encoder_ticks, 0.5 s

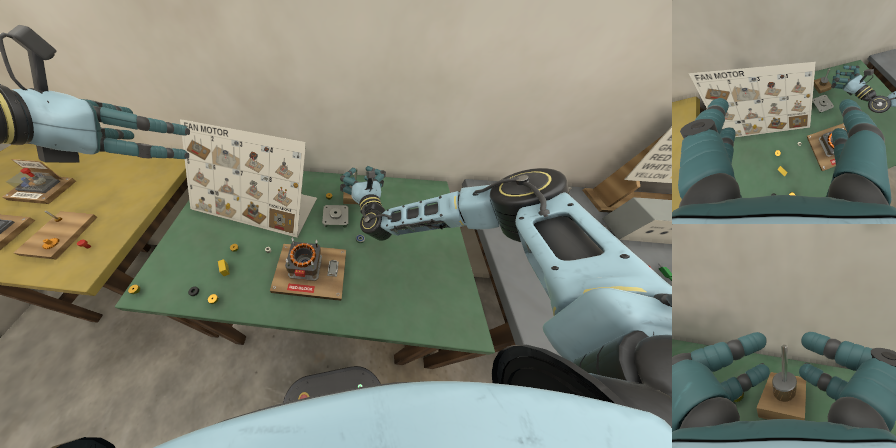R joints 79 32 -124 84 -28 -67 -136, 676 -183 976, 100 -2 0, -2 -100 1, 30, tips 19 -23 109, 19 23 109, -19 23 109, -19 -23 109. L joints 45 57 -9 120 -101 81 -83, 520 230 1240, 67 -47 -57, -58 -82 0, 112, tips 19 66 131, 19 -66 131, -19 -66 131, -19 66 131. Torso joints 749. Base. Camera 128 -12 1442, 60 -11 -79, -17 -99 0
2949,2408,636,3008,1729,1281,501,30,19,-23,109,19,23,109,-19,23,109,-19,-23,109,2559,2696,1949,3414,902,2972,1100,112,19,66,131,19,-66,131,-19,-66,131,-19,66,131,749,0,0,2048

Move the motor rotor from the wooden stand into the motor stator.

2878,2361,631,2910,1692,1283,555,30,19,-23,109,19,23,109,-19,23,109,-19,-23,110,2558,2696,1950,3414,902,2972,1100,112,19,66,131,19,-66,131,-19,-66,131,-19,66,131,749,0,0,2048
